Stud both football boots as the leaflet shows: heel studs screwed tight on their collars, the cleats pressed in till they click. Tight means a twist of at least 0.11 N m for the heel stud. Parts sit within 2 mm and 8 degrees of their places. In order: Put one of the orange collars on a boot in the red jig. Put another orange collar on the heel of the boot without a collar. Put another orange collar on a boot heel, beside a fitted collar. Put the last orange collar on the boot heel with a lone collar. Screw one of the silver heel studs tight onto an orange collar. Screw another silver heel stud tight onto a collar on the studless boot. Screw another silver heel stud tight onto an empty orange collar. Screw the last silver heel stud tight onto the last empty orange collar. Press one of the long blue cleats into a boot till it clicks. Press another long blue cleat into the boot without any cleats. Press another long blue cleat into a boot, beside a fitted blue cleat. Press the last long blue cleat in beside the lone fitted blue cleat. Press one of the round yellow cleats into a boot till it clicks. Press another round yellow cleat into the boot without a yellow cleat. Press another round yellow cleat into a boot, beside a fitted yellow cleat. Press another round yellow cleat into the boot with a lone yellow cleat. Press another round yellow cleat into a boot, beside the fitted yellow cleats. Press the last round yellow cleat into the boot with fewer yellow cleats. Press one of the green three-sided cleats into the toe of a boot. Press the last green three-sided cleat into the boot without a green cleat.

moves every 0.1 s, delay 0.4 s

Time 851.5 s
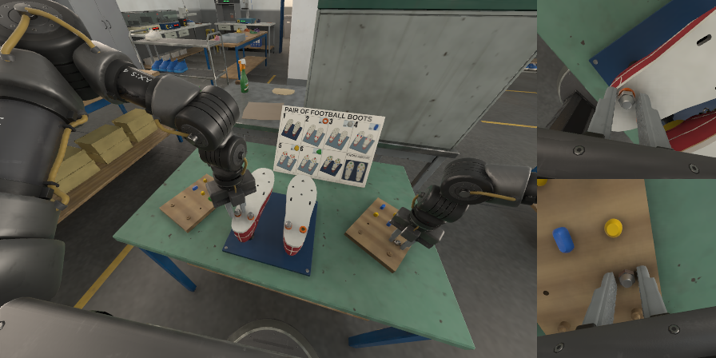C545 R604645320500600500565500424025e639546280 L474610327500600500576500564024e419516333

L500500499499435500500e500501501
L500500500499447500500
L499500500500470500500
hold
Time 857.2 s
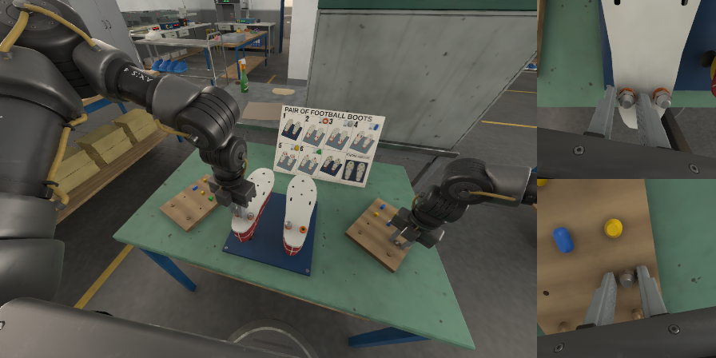C545 R604645319500600500565500424025e639546280 L474611327500600500596500472024e419515332

L500500499499435500500
L500500500499435500500e501501500
L500500500500435500500
L500499500500434500500
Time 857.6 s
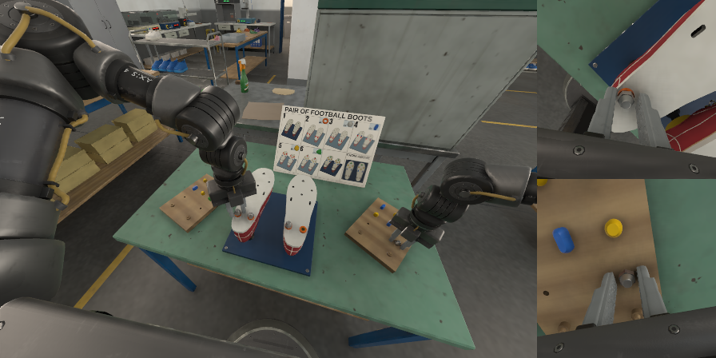C545 R604645319500600500565500424025e639546280 L474610327500600500583499556024e419516333

L500500499500434500500e500501501
L500500500500447500476
L500500500500470500500
L500500500
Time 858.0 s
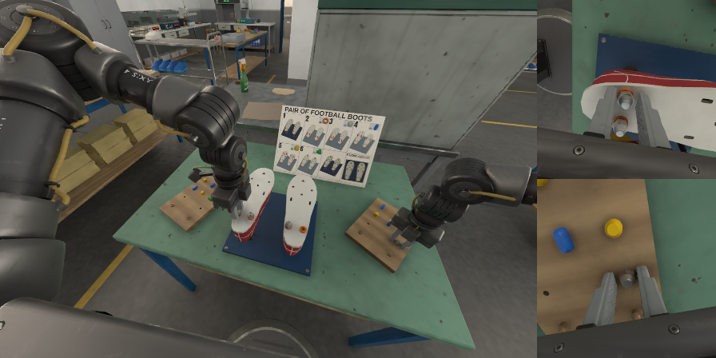C545 R604645319500600500565500424025e639546280 L474610327500600500511500599024e419516333

hold
L500500500500513500500
L500500500500536500500
L500500500500556500500e500498499
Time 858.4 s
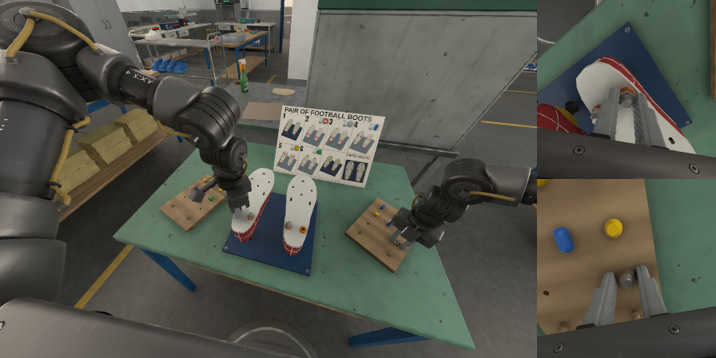C545 R604645319500600500565500424025e639546280 L474611327500600500454500589015e419517333

L500500500500565500500
L500500500500566500500
L500500500500565500500e501497499
L500500500500566500500
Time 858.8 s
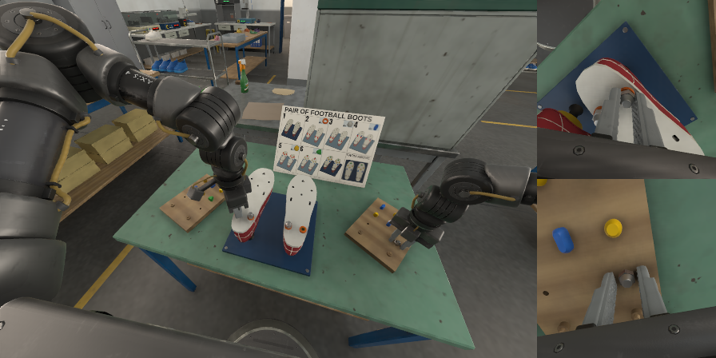C545 R604645320500600500565500424025e639546280 L475611327500600500480500598015e419517333

L500500500500566500500
L500500500500566500500
L500500500501566500500e501498499
L500500500501566500500
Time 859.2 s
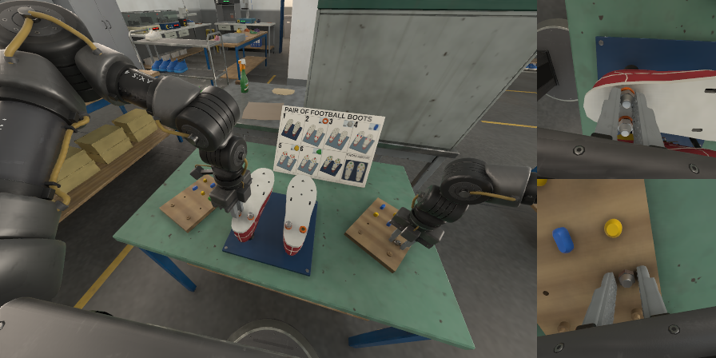C545 R604645320500600500565500424025e639546280 L475611327500600500563500578015e419516333

L500500500501566500500e501496498
L500500500500566500500
L500500500500566500500
L500500500500565500500e501497499
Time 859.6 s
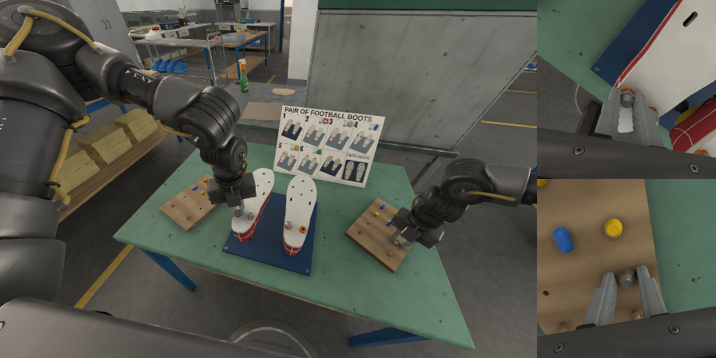C545 R604645319500600500565500424025e639546280 L474611327500600500600500501015e419515333

L500500500500566500500
L500500500500566500500
L500500500500566500500e501498499
L500500500500567500500
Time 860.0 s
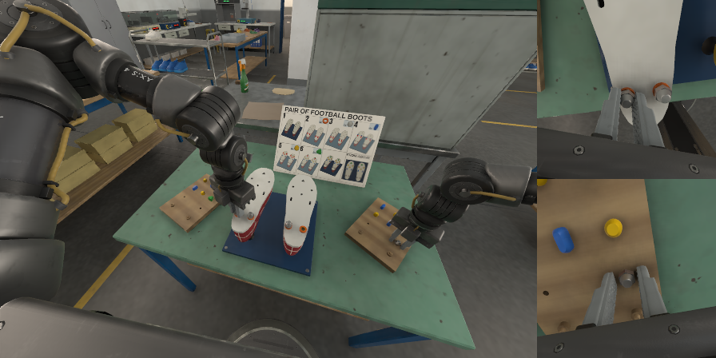C545 R604645319500600500565500424025e639546280 L474610327500600500565500424015e419514332

L500500500500567500500
L500500500500558500500e501497499
L500500500500543500500
L500500500500526500500
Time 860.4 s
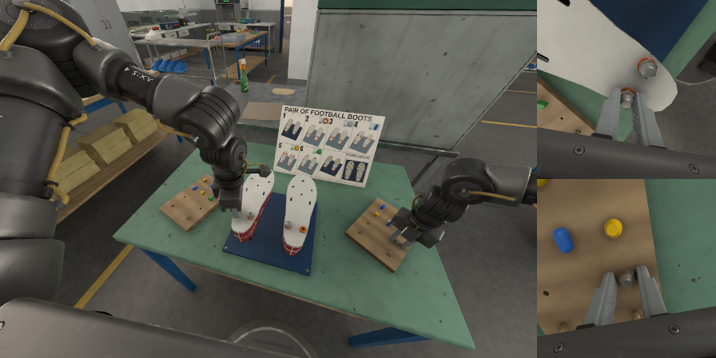C545 R604645319500600500565500424025e639546280 L474611327500600500483500401015e420514332

hold
L500500500500504500500
hold
hold
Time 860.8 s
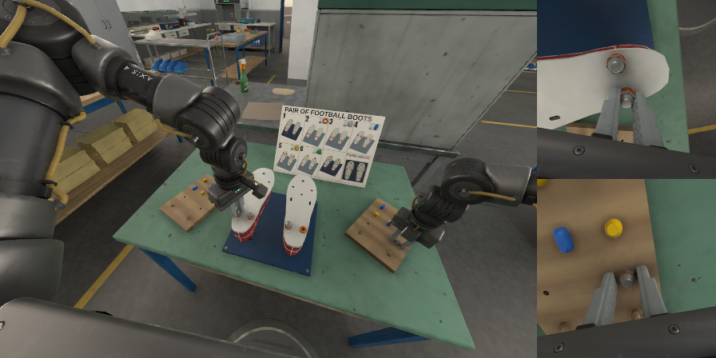C545 R604645320500600500565500424025e639546280 L474611327500600500424500434015e420513332

R500500500500500500475 L500500500500501500510
L500500500500501500509
hold
hold
hold
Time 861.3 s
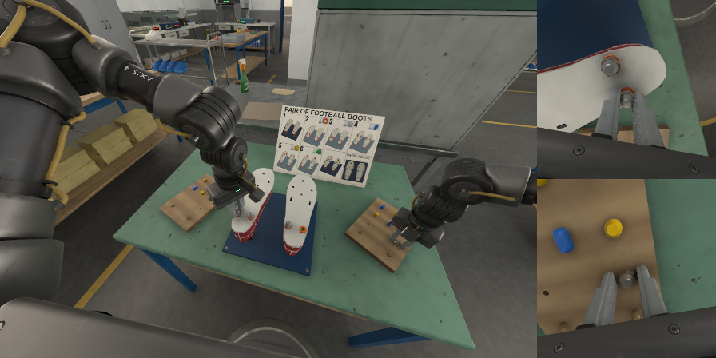C545 R604645320500600500565500424025e639546280 L474611327500600500421500439015e420513332

hold
R500497500 L500498500
R500494500 L500494500
R500487500 L500488500
R500481499 L500482499
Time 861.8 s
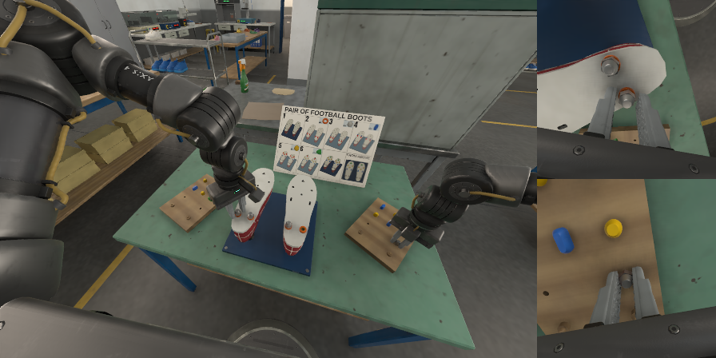C545 R604645320500600500565500424015e639546280 L474611327500600500420500440024e420513332

R497475499500499500500 L497480504500496500497
R491471499500497500500 L491481511500491500500
R484471499500491500500 L486487520500486500500
R478472499500482500500 L483496525500483500500
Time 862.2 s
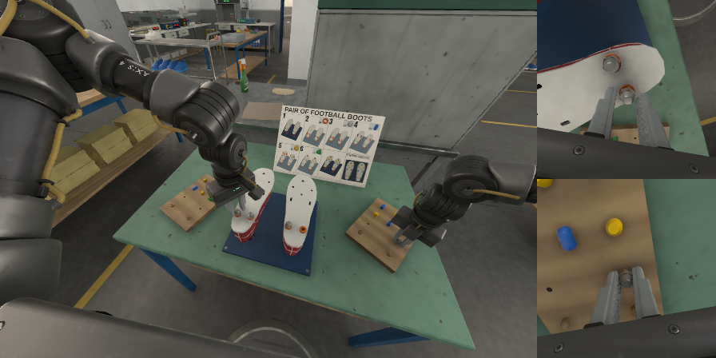C545 R604641319500600500565500424015e639544279 L474607327500600500420500440024e419511330

R474476499499472500500e487480511 L482504527500480500500
R472478499499465500500e485479513 L482508527500478500500
R471480498499461500500e485481513 L483510526500476500500
R470481498500458500500e484484513 L483511526500475500500
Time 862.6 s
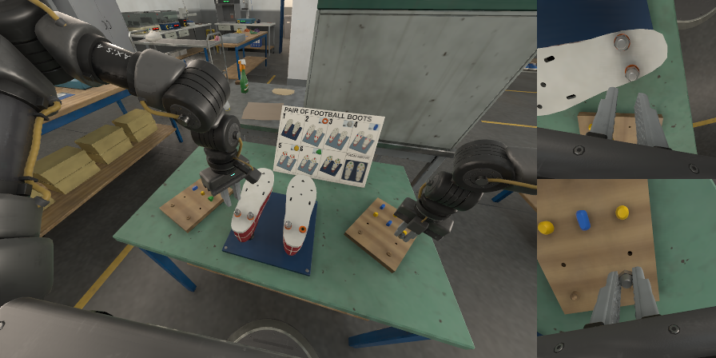C545 R599630319500600501573500432015e638538279 L470602333500600500431500428021e413509328

R469482498500454500500e483484514 L483512526501473500500
R469484498500452500500e482484514 L483513526501472500500
R468484498500449501500e479484514 L483514526500471500500
R468485498499447500500 L483515525500471500500
